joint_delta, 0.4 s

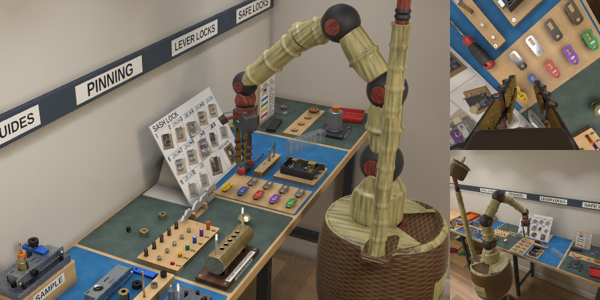R joints 9 1 32 100 -1 47 119, 521 -82 114, 0 -2 -100, -80 60 -1, 34. Torso joints 177. Base. Camera -401 1773 1137, 43 -79 -43, -88 -47 0

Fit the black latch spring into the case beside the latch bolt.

R377558484435508520362497 B500500500
